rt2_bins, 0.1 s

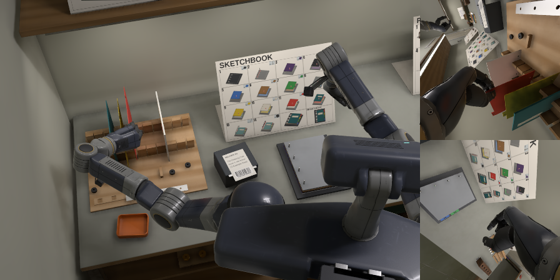R 621 19 290, -10 -65 -75, 73 47 -50, 9, tips 15 30 124, 15 64 126, 6 44 74, -10 40 66, -21 39 60. L 462 691 181, 84 31 -45, -32 95 5, 0, tips 18 -44 123, 23 -55 123, 6 -54 125, -10 -40 66, -22 -39 59. Base. Camera -494 141 1422, 61 18 -77, 23 -97 -4

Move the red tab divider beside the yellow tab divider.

0 128 128 128 128 128 128 231 128 128 128 128 128 128 128 128 128 128 128 128 128 128 128 128 128 126 128 128 128 255 128 128 128 128 128 128 128 128 128 128 128 128 128 128 128 128 128 128
